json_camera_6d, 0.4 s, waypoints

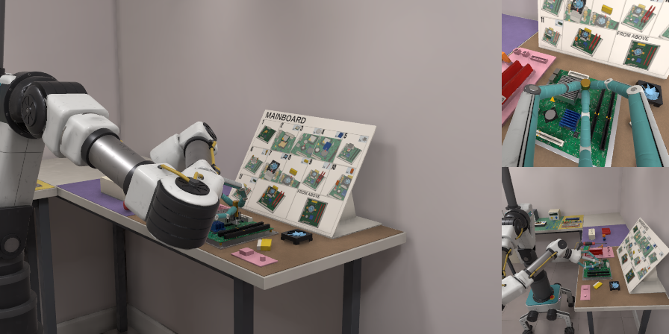R -41 98 1632, 43 40 81, 61 53 -59, 11, tips 0 -14 199, 13 8 199, -5 3 197. Base. Camera 510, 0 -98 -21
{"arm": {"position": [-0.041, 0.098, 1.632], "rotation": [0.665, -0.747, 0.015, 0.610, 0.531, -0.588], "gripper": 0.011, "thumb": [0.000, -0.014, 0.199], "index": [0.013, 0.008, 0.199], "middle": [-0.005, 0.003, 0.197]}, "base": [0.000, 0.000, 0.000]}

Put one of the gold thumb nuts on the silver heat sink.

{"arm": {"position": [-0.042, 0.102, 1.634], "rotation": [0.665, -0.746, 0.018, 0.610, 0.529, -0.591], "gripper": 0.000, "thumb": [0.000, -0.007, 0.197], "index": [0.004, -0.002, 0.195], "middle": [-0.003, 0.002, 0.196]}, "base": [0.000, 0.000, 0.000]}
